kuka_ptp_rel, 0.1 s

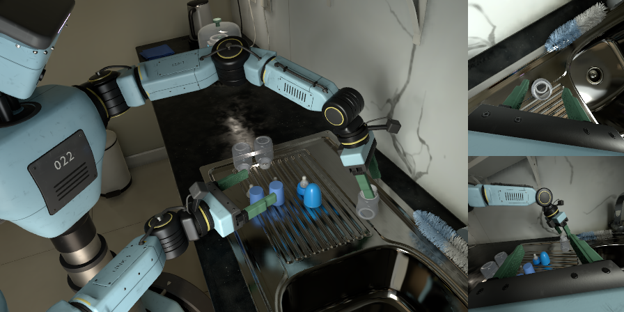R joints 76 18 -98 107 -29 -31 105, 453 165 1018, 49 87 0, 87 -49 0, 90. L joints 100 38 -119 58 102 -55 18, 655 366 921, 38 0 -93, 0 -100 0, 66. Torso joints 244. Camera 744 -358 1536, -44 68 -58, 88 46 -12

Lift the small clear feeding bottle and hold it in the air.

R: PTP_REL {A1 0.04, A2 -0.07, A3 -0.04, A4 0.02, A5 0.06, A6 -0.08, A7 -0.05}
L: PTP_REL {A1 -0.74, A2 0.22, A3 0.06, A4 0.17, A5 -0.36, A6 0.73, A7 0.13}
